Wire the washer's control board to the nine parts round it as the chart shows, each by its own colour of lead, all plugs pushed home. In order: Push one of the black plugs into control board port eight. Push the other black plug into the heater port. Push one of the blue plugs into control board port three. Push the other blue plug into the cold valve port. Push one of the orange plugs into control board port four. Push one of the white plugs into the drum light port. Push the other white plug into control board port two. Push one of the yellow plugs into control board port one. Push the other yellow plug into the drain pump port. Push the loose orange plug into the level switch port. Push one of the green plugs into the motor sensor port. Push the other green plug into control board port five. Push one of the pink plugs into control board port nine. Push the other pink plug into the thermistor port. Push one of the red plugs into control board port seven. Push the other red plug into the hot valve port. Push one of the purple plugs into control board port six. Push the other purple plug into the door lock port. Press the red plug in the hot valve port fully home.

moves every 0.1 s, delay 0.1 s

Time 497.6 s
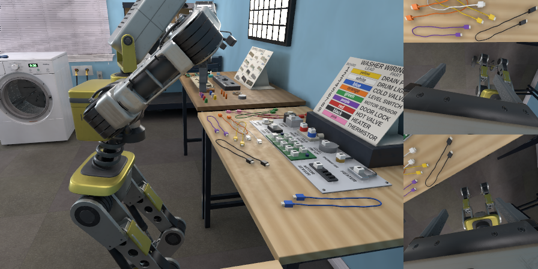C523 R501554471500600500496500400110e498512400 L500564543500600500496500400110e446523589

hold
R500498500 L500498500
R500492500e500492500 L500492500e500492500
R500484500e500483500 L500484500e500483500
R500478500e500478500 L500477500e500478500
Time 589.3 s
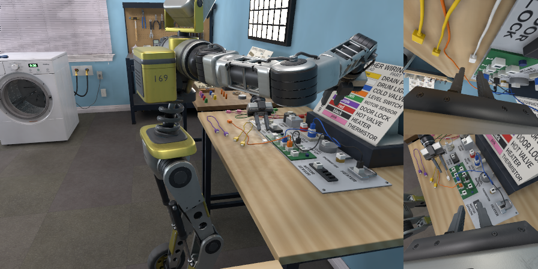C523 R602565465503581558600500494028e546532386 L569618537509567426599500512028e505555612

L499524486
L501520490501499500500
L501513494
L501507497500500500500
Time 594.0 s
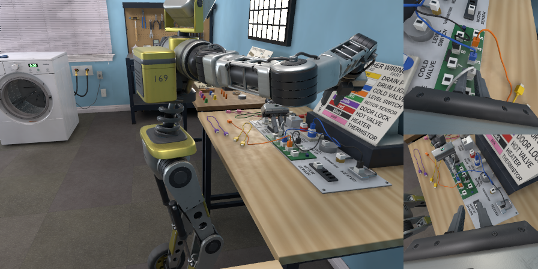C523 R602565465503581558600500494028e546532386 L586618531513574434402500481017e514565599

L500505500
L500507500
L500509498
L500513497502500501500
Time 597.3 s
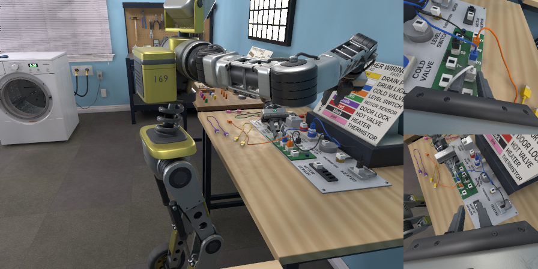C523 R602565465503581558600500494028e546532386 L586622531515564425402500481028e511572598

L499496502500500500472
L499496502
hold
hold
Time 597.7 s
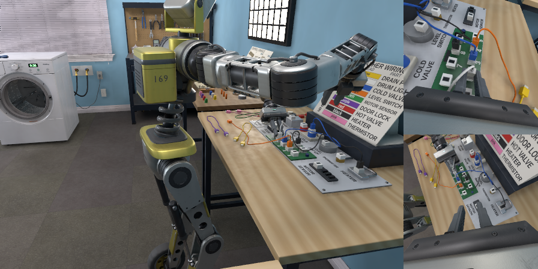C523 R602565465503581558600500494028e546532386 L585621531515564425402500481017e511571598

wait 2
L500500499
L500502499501500500500
L501506497502499501500
L501510496502499501500
L500511496
L500510497501501500500
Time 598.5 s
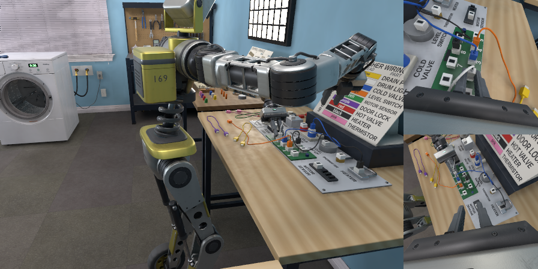C523 R601565465504581558600500494028e546532386 L586621531515565426402500480017e511571598

L499506499500501500500
L499502500499501500500
L499501501
L499501500499500500500
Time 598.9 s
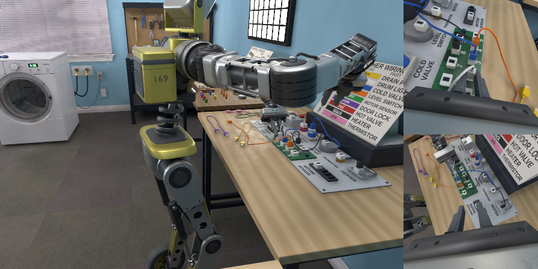C523 R602565464503581558600500494028e546532386 L586621531515564425402500481017e511572598

hold
hold
L500500500
L500499500
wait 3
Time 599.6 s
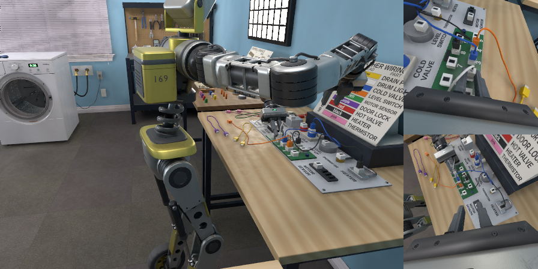C523 R602565465503581558600500494028e546532386 L586621531515564425402500481017e511572598

hold
L500498500
hold
hold
L500498500500500499511
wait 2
L500501501
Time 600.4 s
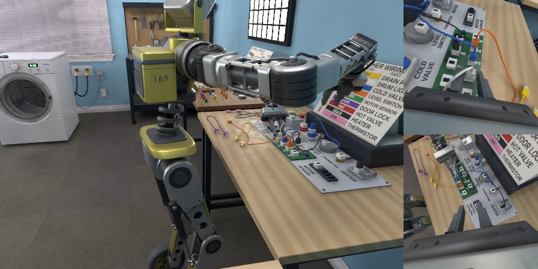C523 R602565465503581558600500494028e546532386 L586620531516564425402501481028e511572598

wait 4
L500501500
hold
L500501500
hold
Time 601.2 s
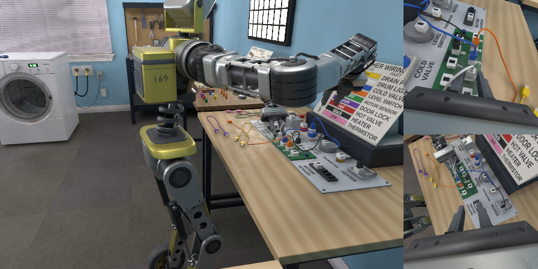C523 R602565465503581558600500494028e546532386 L586621531516564425402501481028e511572598

hold
hold
L498491510511500503500
L496483520523501505500
L496481522527500505500e516457510
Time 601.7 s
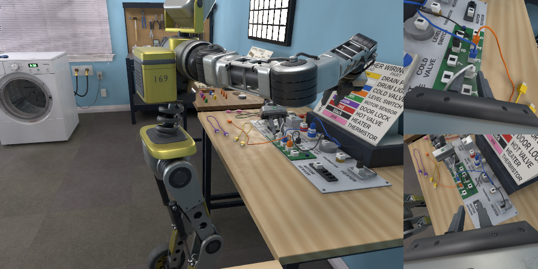C523 R602565465503581558600500494028e546532386 L585618534513572432402500481028e512569599

L496482517525499506500
L498469510514494507500
L498456503503488510500
L494458500496479515500
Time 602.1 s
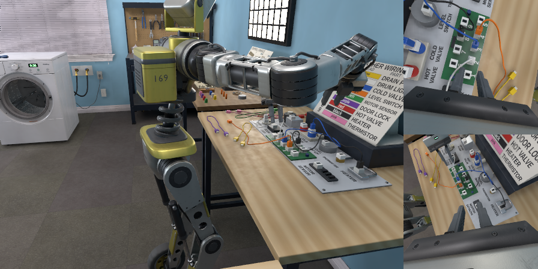C523 R602565464503581558600500494028e546532386 L583607540508589456403496474028e517553602

L490467497494472520500
L486477496494469522500e496490507
L484484496494469523500e493491509
L481489496494469524500e492494509
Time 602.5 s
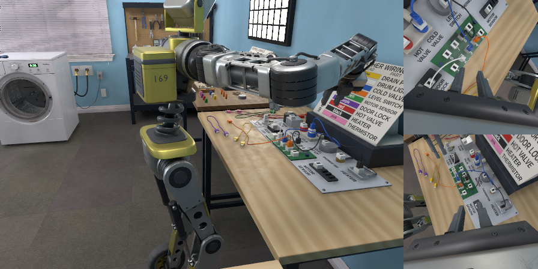C523 R602565464503581558600500494028e546532386 L578593539502587451428467439028e517546605

L479492495495469525500e491496509
L478495495496470526500
L477497495497470526500
L476499495498471527500
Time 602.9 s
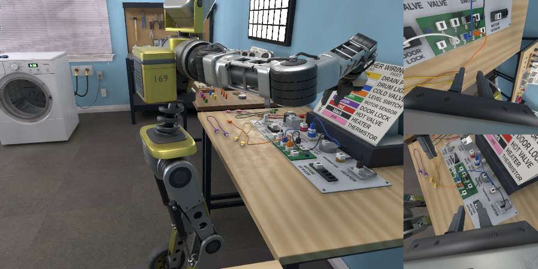C523 R602565465503581558600500494028e546532386 L569590537495582444479444420028e513544609

L476501494498471527500
L477503494499471527500
L477505495499472528500e491498507
L478507495500473529500
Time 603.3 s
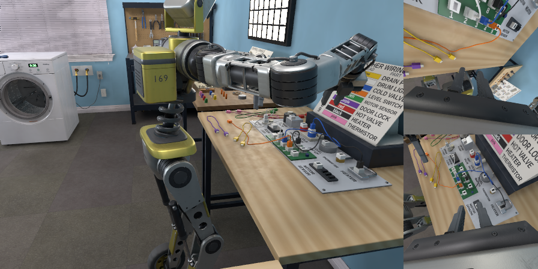C523 R602565465503581558600500494028e546532386 L559591534489577438538445425028e508545612

L479510496501473529500
L480515496501474529500
L483521496501475529500
L487531497502478528500
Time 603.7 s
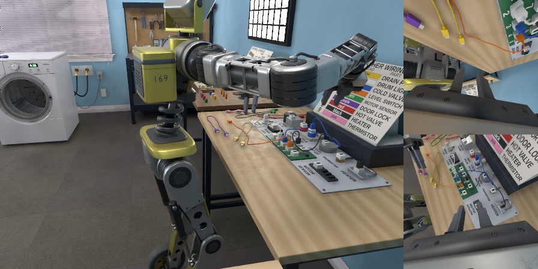C523 R602565465503581558600500494028e546532386 L550597533482571432583473450028e505545615

L491539498502481524500
L495542499502489514500e502517494
L498539500e503515493
L500524500e502510495
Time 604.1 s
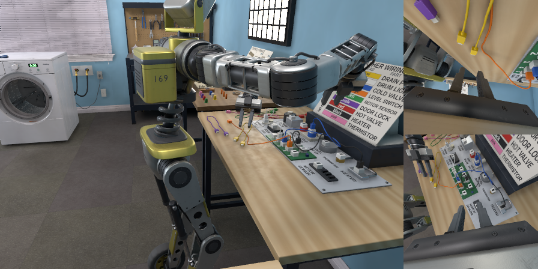C523 R602565465503581558600500494028e546532386 L546613532478567429595501470028e505553613

L500509500500500499500
hold
hold
hold
hold
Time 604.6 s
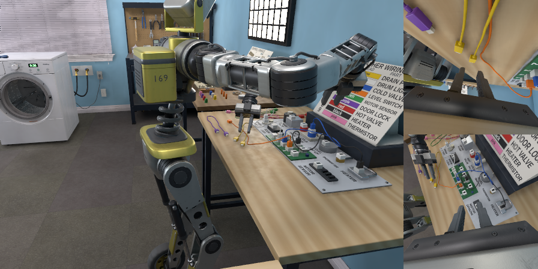C523 R602565465503581558600500494028e546532386 L546618532478567429595500470028e505555612

L500499500
L501499500
L501499500
hold
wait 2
